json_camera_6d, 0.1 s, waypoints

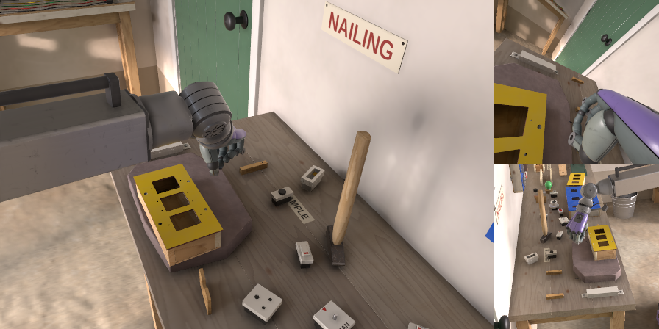R -58 12 797, 3 80 60, 13 -60 79, 0, tips 18 42 103, 21 51 102, 5 29 88, -9 30 73, -18 31 65. Base. Camera 601, 3 -79 -62
{"arm": {"position": [-0.058, 0.012, 0.797], "rotation": [-0.991, -0.053, 0.120, 0.128, -0.600, 0.789], "gripper": 0.000, "thumb": [0.018, 0.042, 0.103], "index": [0.021, 0.051, 0.102], "middle": [0.005, 0.029, 0.088], "ring": [-0.009, 0.030, 0.073], "little": [-0.018, 0.031, 0.065]}, "base": [0.000, 0.000, 0.000]}

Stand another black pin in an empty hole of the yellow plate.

{"arm": {"position": [-0.061, -0.008, 0.783], "rotation": [-0.938, -0.026, 0.345, 0.298, -0.568, 0.767], "gripper": 0.000, "thumb": [0.018, 0.045, 0.101], "index": [0.021, 0.047, 0.098], "middle": [0.005, 0.028, 0.087], "ring": [-0.009, 0.030, 0.072], "little": [-0.017, 0.031, 0.065]}, "base": [0.000, 0.000, 0.000]}
